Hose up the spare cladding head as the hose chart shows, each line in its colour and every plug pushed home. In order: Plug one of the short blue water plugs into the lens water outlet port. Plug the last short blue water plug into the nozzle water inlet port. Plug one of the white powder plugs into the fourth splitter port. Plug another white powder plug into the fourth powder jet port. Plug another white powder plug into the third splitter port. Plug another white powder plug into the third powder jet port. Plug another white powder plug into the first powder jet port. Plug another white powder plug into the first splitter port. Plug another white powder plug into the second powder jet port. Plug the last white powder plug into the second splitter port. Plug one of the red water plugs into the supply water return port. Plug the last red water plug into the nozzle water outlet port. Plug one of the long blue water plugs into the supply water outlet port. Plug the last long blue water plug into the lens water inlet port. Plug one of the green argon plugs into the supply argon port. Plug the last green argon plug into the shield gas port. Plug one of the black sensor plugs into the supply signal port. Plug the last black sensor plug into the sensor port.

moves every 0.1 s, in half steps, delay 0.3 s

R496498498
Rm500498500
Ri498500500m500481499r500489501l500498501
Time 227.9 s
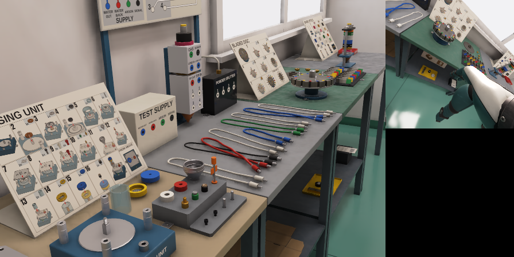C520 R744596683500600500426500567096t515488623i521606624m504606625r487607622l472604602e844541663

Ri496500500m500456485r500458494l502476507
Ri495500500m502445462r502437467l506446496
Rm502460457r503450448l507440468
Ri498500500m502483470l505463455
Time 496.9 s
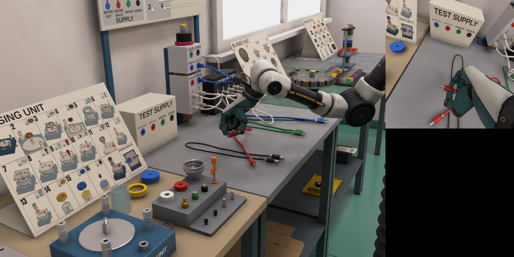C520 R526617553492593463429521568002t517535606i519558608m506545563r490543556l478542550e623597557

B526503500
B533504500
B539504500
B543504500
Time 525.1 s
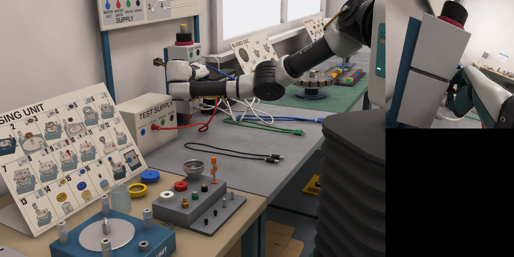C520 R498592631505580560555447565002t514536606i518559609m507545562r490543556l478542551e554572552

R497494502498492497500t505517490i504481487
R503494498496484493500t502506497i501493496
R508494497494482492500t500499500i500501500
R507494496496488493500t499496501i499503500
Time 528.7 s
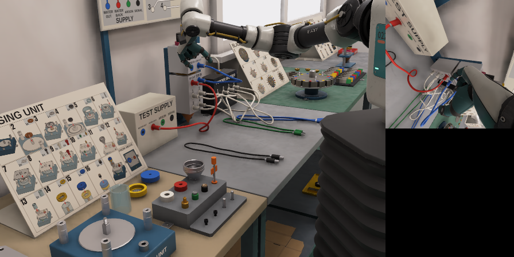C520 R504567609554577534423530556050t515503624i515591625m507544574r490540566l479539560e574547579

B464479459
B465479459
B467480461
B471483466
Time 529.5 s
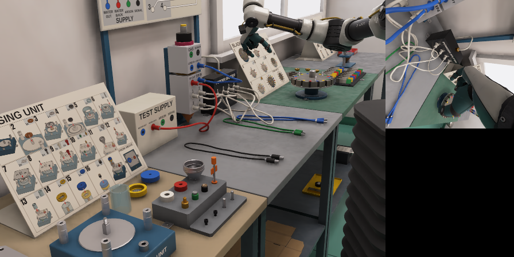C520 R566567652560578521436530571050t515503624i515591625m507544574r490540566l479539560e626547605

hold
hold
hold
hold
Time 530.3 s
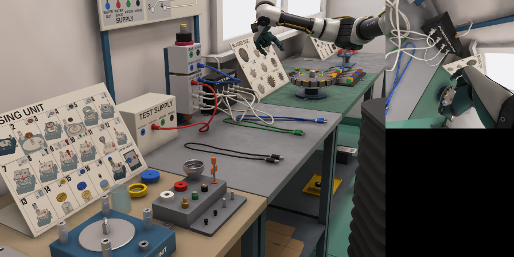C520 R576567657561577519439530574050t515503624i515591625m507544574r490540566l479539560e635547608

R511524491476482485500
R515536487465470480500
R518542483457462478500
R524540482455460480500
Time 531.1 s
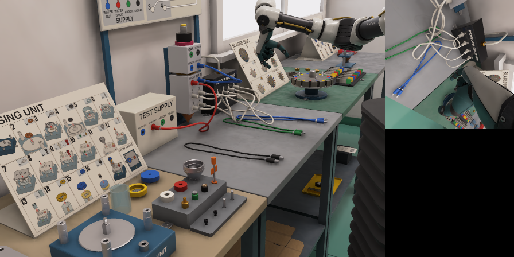C520 R580577653570571512431561539050t515503624i515591625m507544574r490540566l479539560e634547608

R536532478455454494500
R536532478455456497500
R537532475453456502500
R538532474453458505500
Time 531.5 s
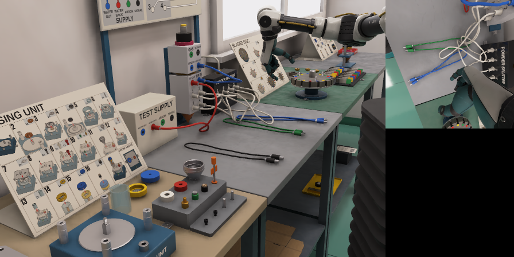C520 R587586649572568515432573491050t515503624i515591625m507544574r490540566l479539560e637543609

R541530475455460508500
R543532474453460512500
R544532475455462516500
R544536473456466520500
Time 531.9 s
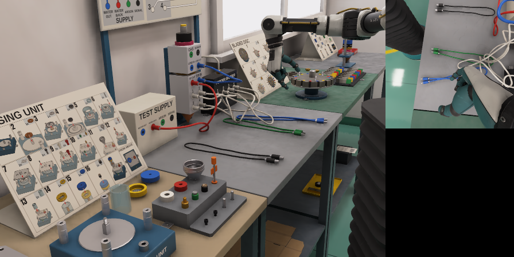C520 R594594645567573514443562446050t515503624i515591625m507544574r490540566l479539560e640540610

R546540472457470522500
R548548470459474525500
R549556469465478526500
R545562477476486521500
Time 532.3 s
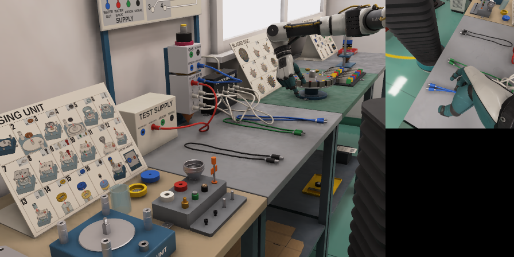C520 R602603640555583504458532415050t515503624i515591625m507544574r490540566l479539560e642537611

R535564484486494512500
R520550487
R511530491
R506512494
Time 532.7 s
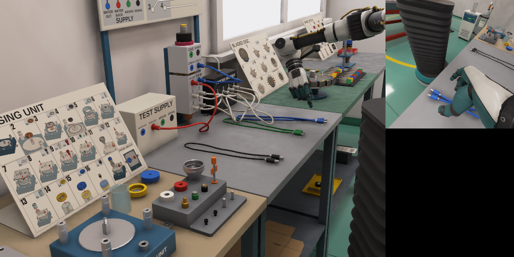C520 R611616635540591490470502405050t515503624i515591625m507544574r490540566l479539560e645541610

hold
hold
hold
hold
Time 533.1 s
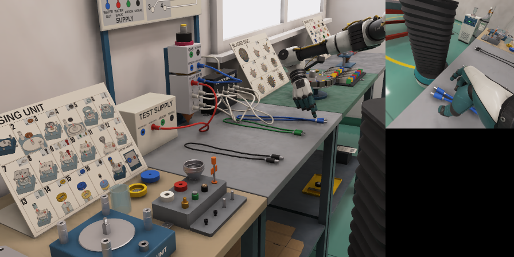C520 R614624633539591487471499404050t515503624i515591625m507544574r490540566l479539560e646549608

hold
R503494493
hold
R504494495
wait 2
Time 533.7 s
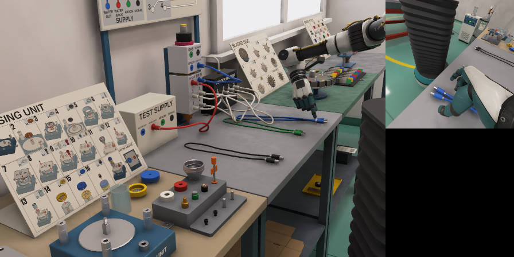C520 R614624633539591488471499404050t515503624i515591625m507544574r490540566l479539560e646549608

R500502476503504501500
R499510452503510501500
R500512447500512500500
R500510454500512500500
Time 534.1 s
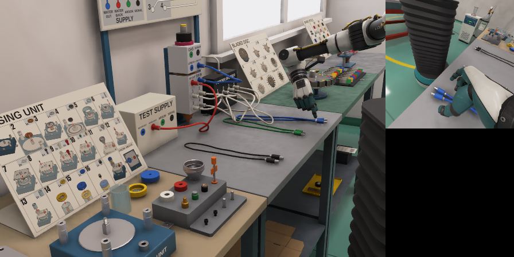C520 R615624633539591488471499404050t515503624i515591625m507544574r490540566l479539560e646548608

R502512470500508500500
R501514487
R499512496
R502506496
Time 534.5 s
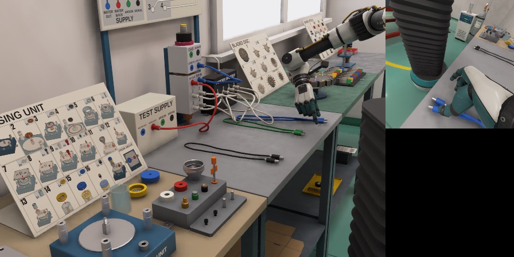C520 R614628624538591486464501407050t515503624i515591625m507544574r490540566l479539560e648537611

R503502498t498501501
R504502502
R509500513t497502501
R514498524t497503500
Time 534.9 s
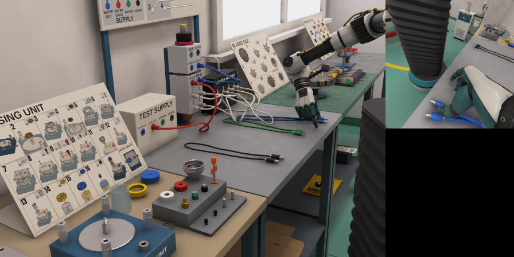C520 R614631622538591485462501407052t517501624i515591625m507544574r490540566l479539560e649541610

R517496532t500501500
R519496535t501500500
R519494535
R514494529
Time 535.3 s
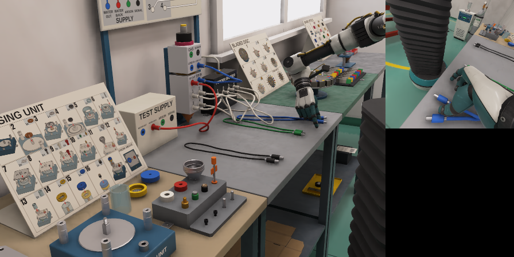C520 R615631626538591485462500407050t514503625i515591625m507544574r490540566l479539560e649546609

R503494501
R491494472
R493494471
hold
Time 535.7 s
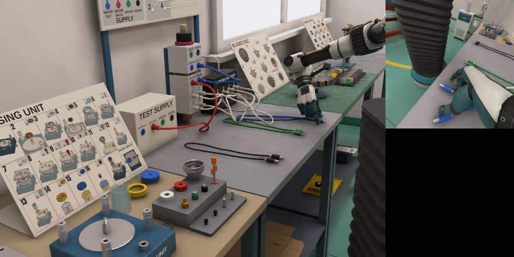C520 R619631634537591485462500407050t515503625i515591625m507544574r490540566l479539560e646553607

hold
hold
hold
hold
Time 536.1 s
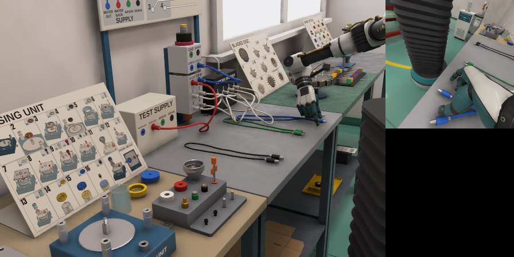C520 R618631631538591485463500407050t515503625i515591625m507544574r490540566l479539560e649549608

R502494503
R503494508500502500500t500501499i500496497
Rt501506494i501487483
Rt500510486i501488483
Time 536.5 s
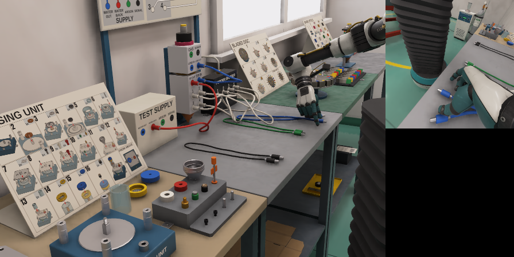C520 R617631631538591485462500407050t515503625i515591625m507544574r490540566l479539560e648549608

Rt500510484i501491488
Rt500510488i501490497
Rt501511494i501490500
Rt502510498i501495500
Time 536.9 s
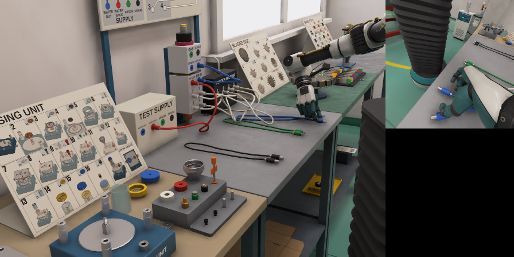C520 R618631632538591484462500408036t516510619i516578611m507544574r490540566l479539560e648551607

Rt501503499i501497500
Ri500498500
Rt500499500
Rt500503500
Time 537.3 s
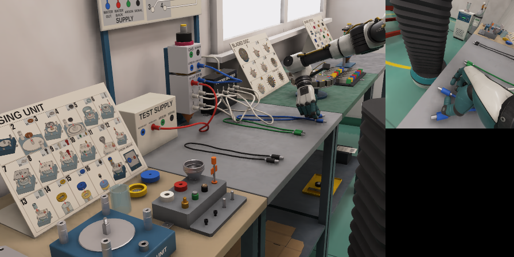C520 R618631632538591484462500408018t517523607i517568608m507544574r490540566l479539560e648551607

Rt500503500
R502496496t500502499i501497499m500500499r500500499l500500499
R504502495t500502500i500500499m499500500r500500499l500501500
R507510493i500501500r500501500l500500501
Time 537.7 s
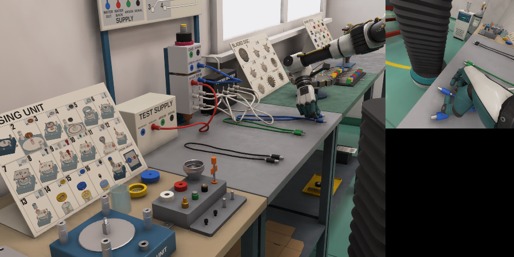C520 R618631632538591484462500408016t517524607i517567608m507544574r490540566l479539560e648551607

R507514493m500500501r500500501l500500501
R506514494
R506514494
R506512494
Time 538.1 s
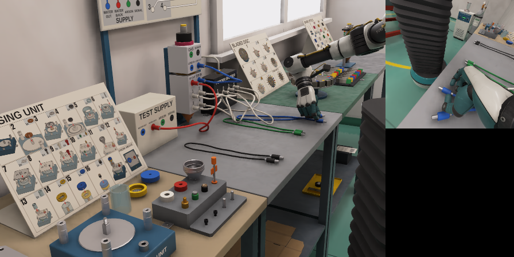C520 R618633632538591484462500408013t517527606i518566607m506543574r490540566l479539560e648552607

hold
hold
Rr500500499
Rt500502500i500498500
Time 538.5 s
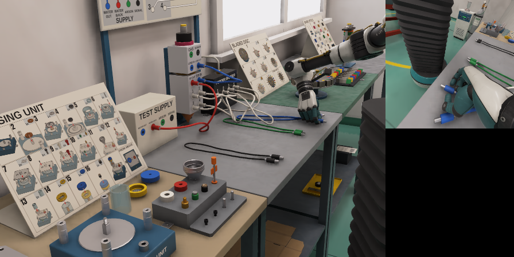C520 R619637632538591484462500408013t517528606i517567608m506543575r490540566l478539560e647556605

Rt500505500i500495500
R502494496
Ri501495500
Ri501495500
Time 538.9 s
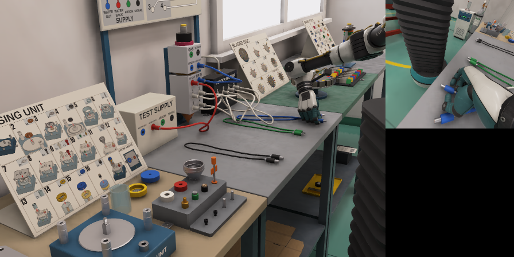C520 R619637632538591485462500408012t517528606i517567608m506543575r490540566l478539560e647556605

Rt500501500i500495500
Rt500498499i500499499
R499496496t501510495i502490494m500500498r500500499l500500498
Rt503519490i504482489m500500497r500500497l501500497
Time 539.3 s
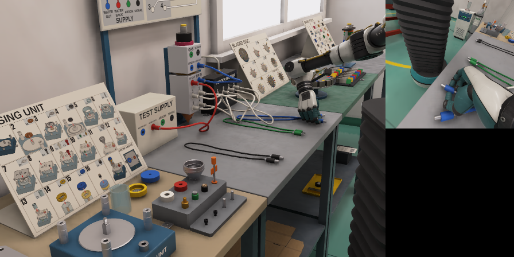C520 R619637632537591484462500408005t517532606i518561608m506543575r490540566l478539560e647556606

Rt503524487i504479486m500500497
Rm500500497r500500497l501501497
Rt503522487i505479486m500500497r500500497
Rm500500497l501500498
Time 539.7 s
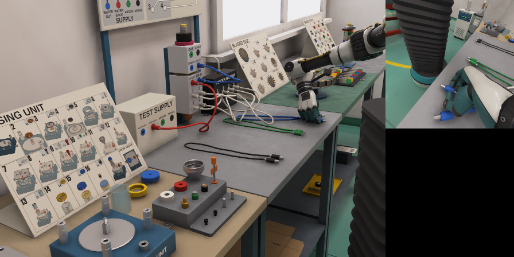C520 R619637632538591484462500408002t517534605i519557607m506543573r490540564l479539558e647556605

Rm500500497r500500497l500500498
hold
R502494496m500500497r500501497l500500498
R503478498
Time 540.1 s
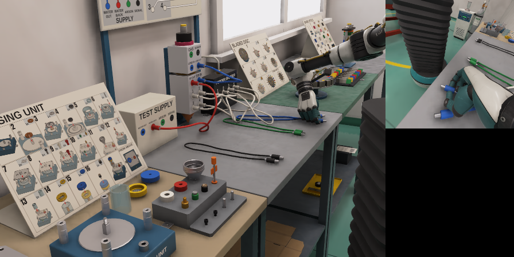C520 R619637632538591484462500408001t517535605i518558607m506544569r490540561l479540555e647556605

R504458502m500500497l500501498
R497440499
R484430487501502497500m500501498r499501499
R461442466504506492500
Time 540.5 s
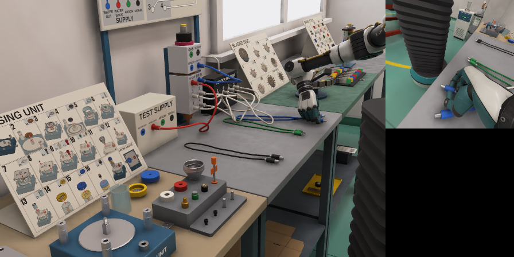C520 R619635632538591484462500408000t517535605i518558608m506544566r490541558l479540553e648555606

R436464447507510488500
R422478437509512489500r500502499l500501499
R418486435510514493500
R421490435512516497500
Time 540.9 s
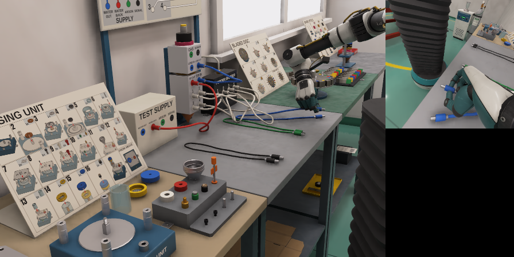C520 R615623630540590485460503408001t517535605i518558608m506544563r490541557l478541552e647538611

R422492437513518498500
R426490439513520501500
R424490438514522503500
R426490439514524503500
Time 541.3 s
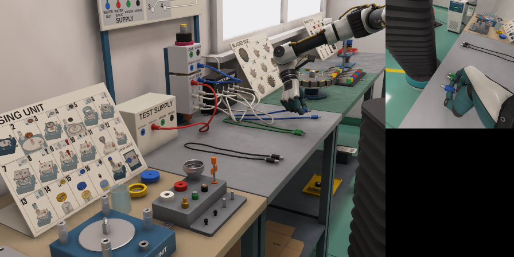C520 R598621616545589488451513413001t517535605i518558608m506545563r490543556l478542551e646537611

R426490439513526506500
R428488440513528508500
R429486441511530509500
R441486451508528509500
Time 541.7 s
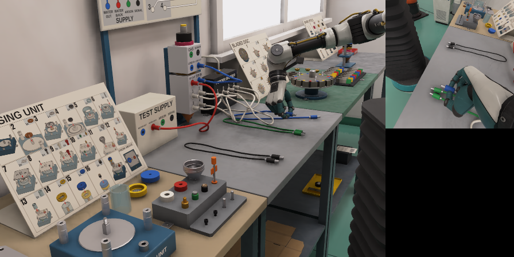C520 R581619603543590490438521424001t517535605i518558608m506545563r490543556l478542551e646544609

R459488465506520508500
R478492478502510506500
R493494490501504504500
hold
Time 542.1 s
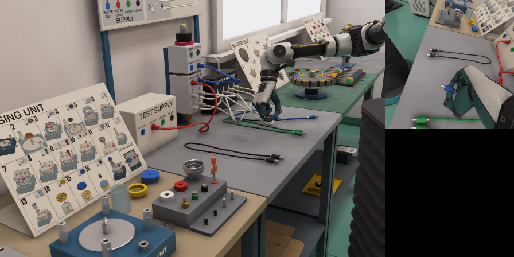C520 R566617592535593489423522441001t517535605i518558608m506545563r490543556l478542551e645554606

hold
hold
hold
R499498498
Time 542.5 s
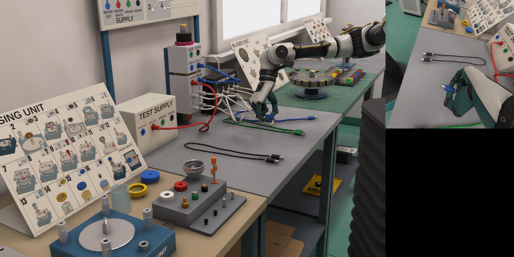C520 R563616589531594489419521445001t517535605i518558608m506545563r490543556l478542551e645554606

R500500500
hold
hold
hold
B504502504
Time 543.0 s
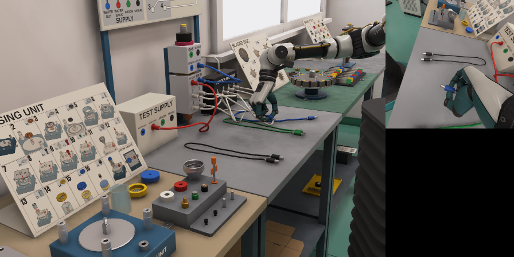C520 R563617589531594489419520445001t517535605i518558608m506545563r490543556l478542551e645555606

B512508513
B523516524
B532522534
B539526542
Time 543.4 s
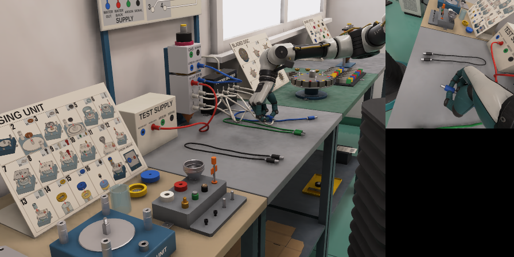C520 R562617589531594489419520445001t517535605i518558608m506545563r490543556l478542551e644555606

B542529546
B542530546
B540528543
B534523537
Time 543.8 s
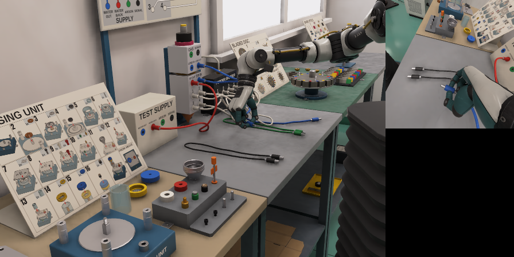C520 R539617571532594492425520437001t517535605i518558608m506545563r490543556l478542551e619556596

B525517528
B515510517
hold
R508496504
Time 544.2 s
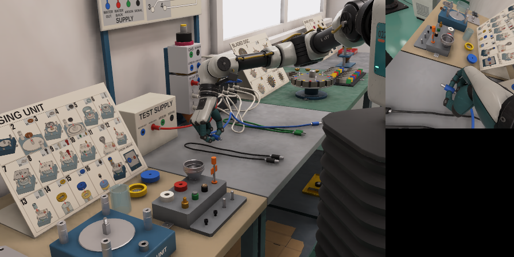C520 R513617548533594496433521429001t518535605i518558608m506545563r490543556l478542551e587555581

hold
hold
hold
Rt501521487i505478484
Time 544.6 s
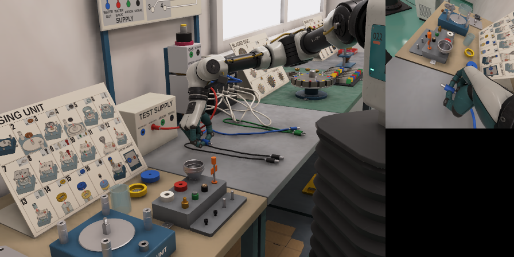C520 R505617539533594497436521426001t518535605i518558608m506545563r490543556l478542551e581554577

hold
hold
hold
hold
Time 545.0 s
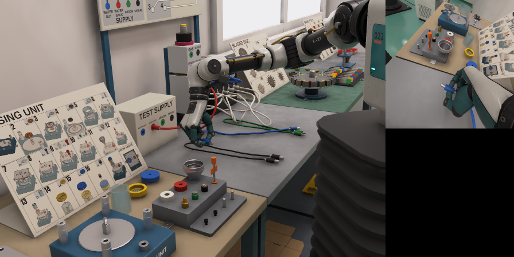C520 R505617539533594497436521426001t518535605i518558608m506545563r490543556l478542551e581555576

hold
hold
R491496497503514498500
R479494497508528497500
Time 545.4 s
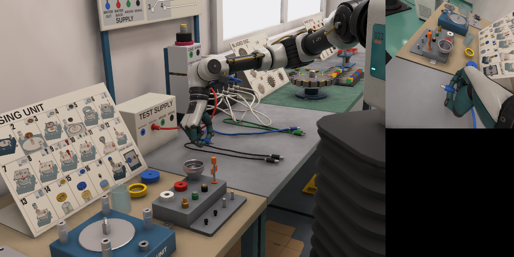C520 R505617539533594497436520426001t516535605i519558608m506545563r490543556l478542551e581555576

R468492500511542495500
R461492500513554494500
R458492499512560497500
R461490500511560498500
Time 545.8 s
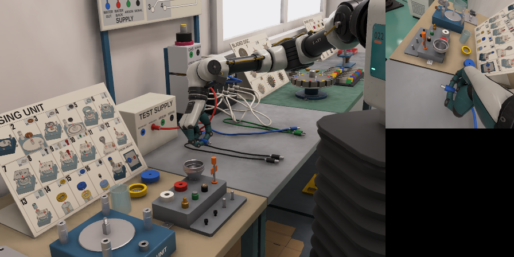C520 R504617539534594496431523431001t516535605i519558608m506545563r490543556l478542551e580558575

R464490500509562499500
R465492502507564500500
R468492502506564501500
R471492503504566502500
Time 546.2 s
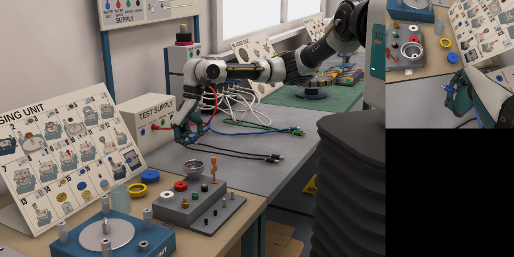C520 R496616539535593490411530466001t516536605i519558608m506545563r490543556l478542551e578568569

R473490503503566505500
R476490504503566505500
R479492504502566506500
R482492505502568506500
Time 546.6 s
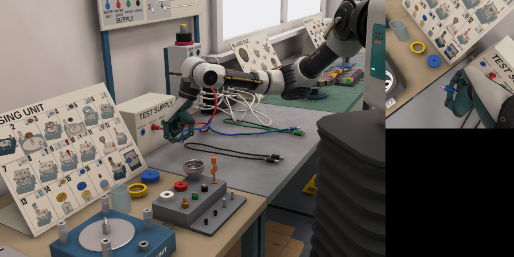C520 R487614540526594476407530519001t515536605i519558608m506545563r490543556l478542551e576577561

R486492507500568507500
R487492509500568507500
R489492509500568507500
R491494508499568510500
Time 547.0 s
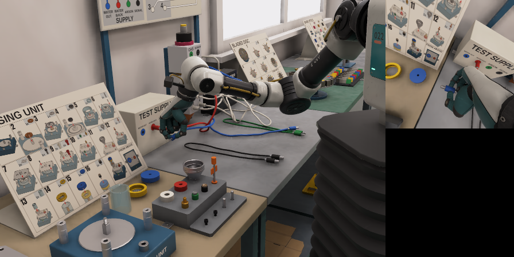C520 R481613541507595469427526563001t515536605i519558608m506545563r490543556l478542551e573585552

R492496510499568510500t506521487
R494500513500566507500
R496506515501568509500
R498512516501568509500
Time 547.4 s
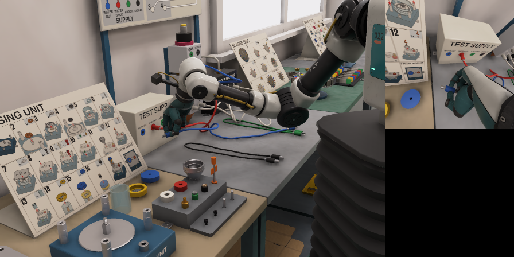C520 R477612543484594470466524591001t514536605i519558608m506545563r490543556l478542551e569591541

R498516518503568508500
R496516522506566506500
R488516525506556506500
R481514525505542504500
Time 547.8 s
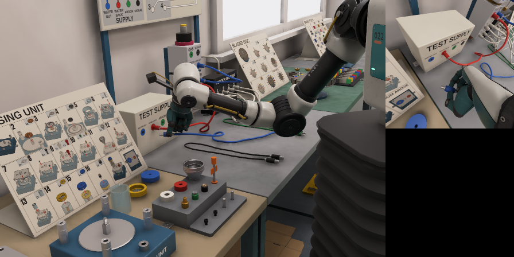C520 R475614547466592482513523596001t515535606i519558608m506545563r490543556l478542551e564594531

R477506523504522502500
R480496516
R488494508
hold
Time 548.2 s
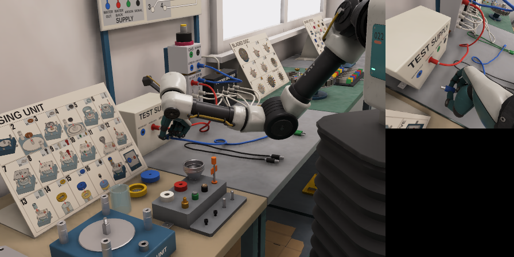C520 R472618554459591502551521583001t515535606i519558608m506545563r490543556l478542551e556592524

hold
hold
hold
hold
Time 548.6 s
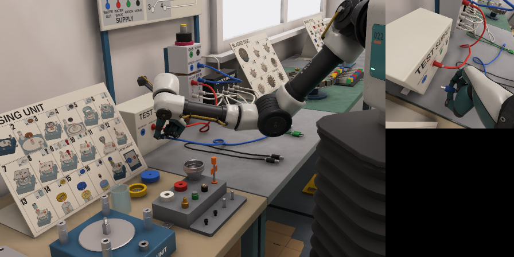C520 R469618556458591503553521582001t515535606i519558608m506545563r490543556l478542551e553590523

R483498511496512493500t507521486
R467498522493524486500
R464496522495520489500
R471496517
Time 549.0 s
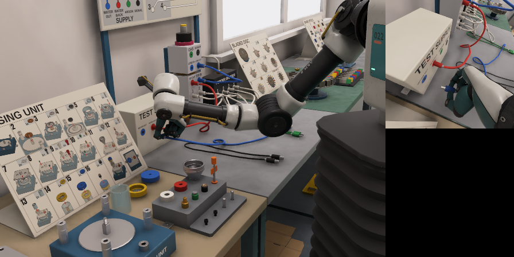C520 R469618556458591503552521582001t515535606i519558608m506545563r490543556l478542551e553590523

R480492513
R487490509500500500500
R492494506
R492494503
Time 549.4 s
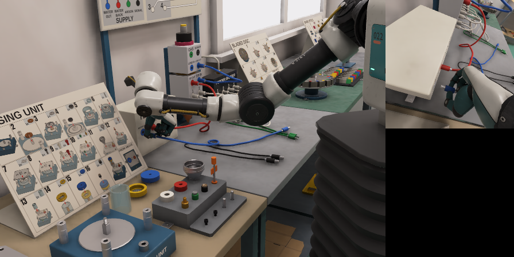C520 R461619561466594505564520575001t516535606i519558608m506545563r490543556l478542551e540579520

R492496503
R489494505
hold
hold
